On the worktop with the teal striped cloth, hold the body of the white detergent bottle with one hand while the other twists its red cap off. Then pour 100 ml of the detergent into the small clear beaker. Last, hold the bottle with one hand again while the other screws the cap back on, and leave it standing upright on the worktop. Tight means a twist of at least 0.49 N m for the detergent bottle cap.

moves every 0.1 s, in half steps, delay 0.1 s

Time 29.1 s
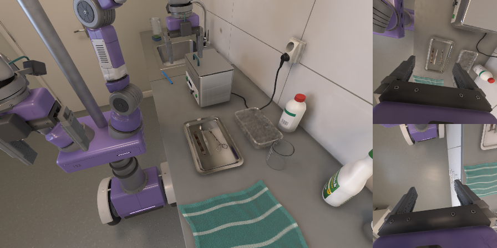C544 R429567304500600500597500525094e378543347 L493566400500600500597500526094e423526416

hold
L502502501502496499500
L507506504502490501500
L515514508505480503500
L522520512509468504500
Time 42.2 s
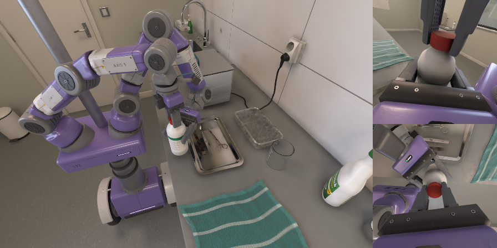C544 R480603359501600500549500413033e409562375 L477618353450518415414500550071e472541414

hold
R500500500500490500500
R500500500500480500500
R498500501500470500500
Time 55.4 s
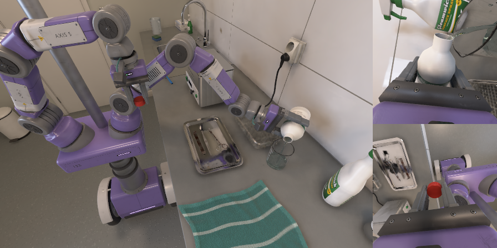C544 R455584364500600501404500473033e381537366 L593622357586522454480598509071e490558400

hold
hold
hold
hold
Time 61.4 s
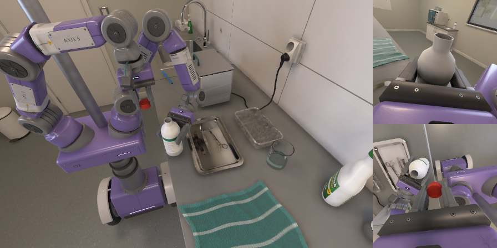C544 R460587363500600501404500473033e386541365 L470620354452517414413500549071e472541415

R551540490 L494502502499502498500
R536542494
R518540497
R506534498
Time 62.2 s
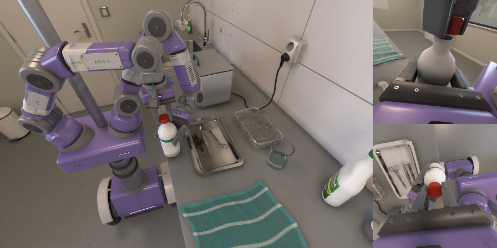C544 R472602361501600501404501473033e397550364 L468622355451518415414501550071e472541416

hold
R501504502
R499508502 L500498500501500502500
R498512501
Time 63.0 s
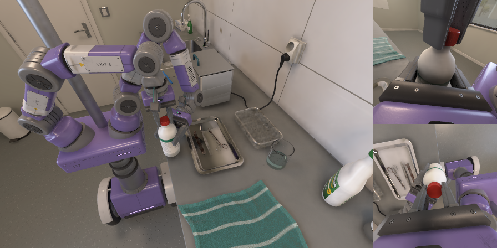C544 R472606361501600501404501473033e396550364 L468621355450517415414500550072e472541416

R500504500500504500500
R500502500500522500500
R500502500500544500500
R500504500500570500500
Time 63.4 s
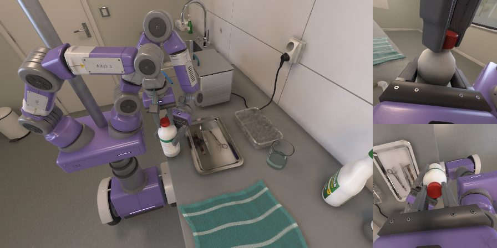C544 R472606361501600501402501480033e396549364 L468622355450518415414500550071e472541416

R499504502500590500500 L500498500
R498504501501600502500
R500504500501600502500e503498526
R500504500501600502500
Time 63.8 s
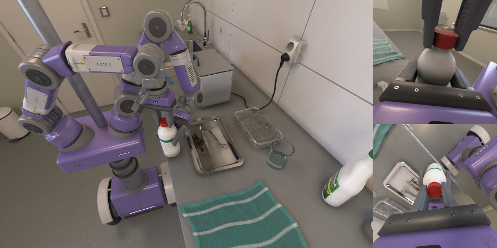C544 R472606361501600501414500550033e397549369 L468622355450518415414500550071e472541416

R499504502501600502500
R499504502501600502500
R499504502501600502500
R499504502501600502500
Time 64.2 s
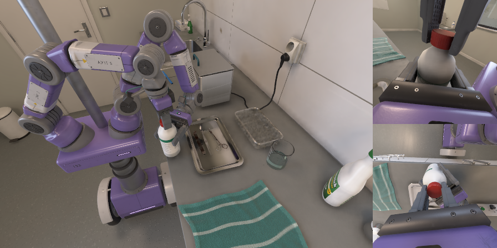C544 R472606361501600501472500596033e397548373 L468622355450517415414500550071e473542416

R499504502501600502500
R497504503502600501500
R497504503502600501500
R497504503501600502500
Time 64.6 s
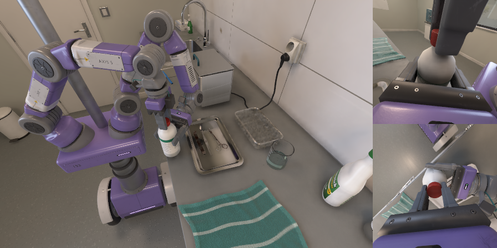C544 R472607361501600501545499589033e398548376 L468622355450517415414500550071e473541416

R499504504501600502500
R499504504502600501500e507506525
R499504504502600501500
R499504504502600501500
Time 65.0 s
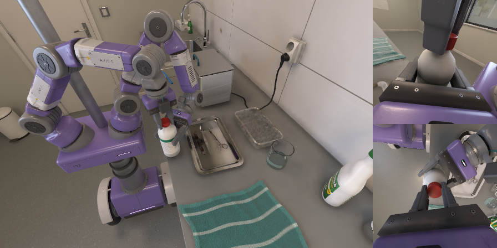C544 R472607360501600500591499542033e399549380 L468622355450517415414500550071e473542416

R499504504502600501500
R499504504502600501500
R499504504501600502500
R499504504502600501500
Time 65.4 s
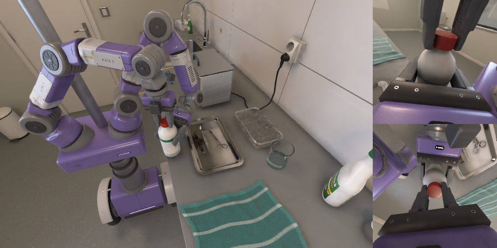C544 R472607360501600500595499468033e400550384 L468622355450517415414500550071e473542416

R499504504502598499500
R499504504502586499500
R499504504502570501500e509510518
R501504504501554502500
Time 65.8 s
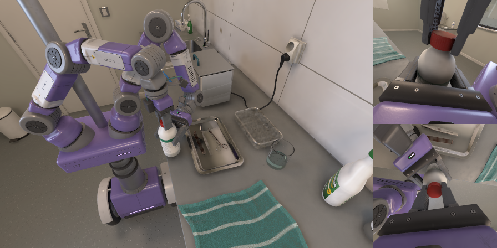C544 R471607361501600500547500411033e401552388 L468622355450518415414500551071e473542416

R501504504500542500500
R501504504502532499500
R501502502502524499500
hold
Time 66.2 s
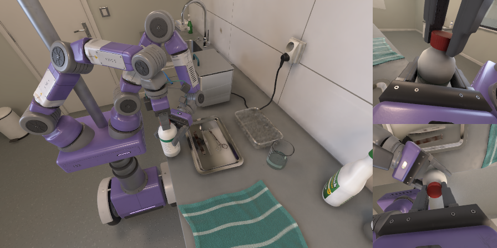C544 R471607361501600500523500403033e402553389 L468622355448517416415500553071e473542416

hold
R501504504500508500500
hold
hold
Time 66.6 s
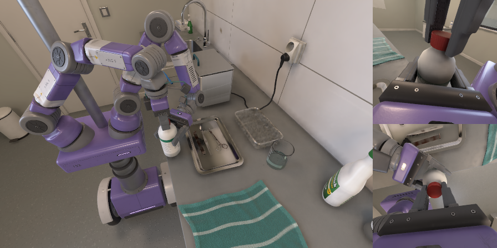C544 R472607361501600500521500402033e402553389 L468622355448517416415500553071e473542416

R501504502502506499523
hold
hold
hold
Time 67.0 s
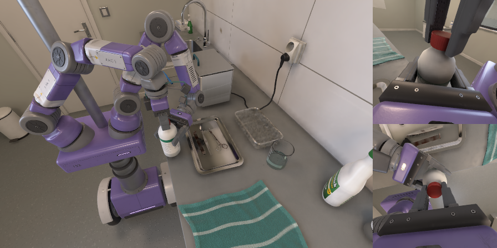C544 R472607361501600500521500402033e402553389 L468622355448517416415500553071e473542416

hold
hold
hold
R500498500500502500500e495496491
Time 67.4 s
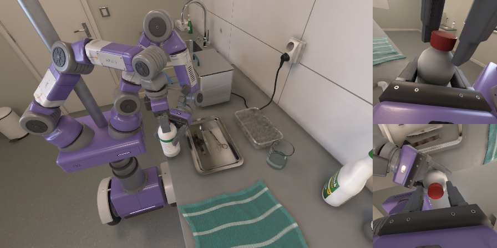C544 R472607361501600501519501402056e402553389 L468621355451517415413500550071e472541416

Re491490482
Re490488478
R500500500e492488477
R500496500500498500500e492490479
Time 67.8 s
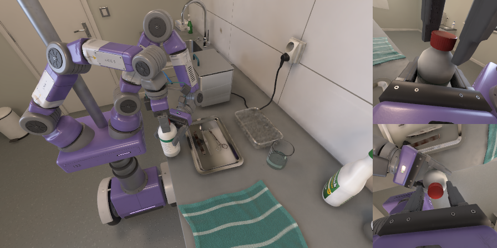C544 R472607361501600501518500402056e400551385 L468621355451518415414500550071e472541416

R499484498499492498500e492492486
R496468499499488498500
R486454502
R474444503 L503498495
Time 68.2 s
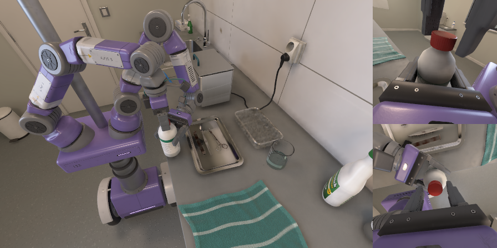C544 R471604361502600500523500403056e399549383 L468622355450517415414500550071e472541416

R452444507 L510498483500496500500
R434452510 L521498463500492500500
R425456513e426446508 L537496438499488498500
R430464511e426452502 L550494418500484500500
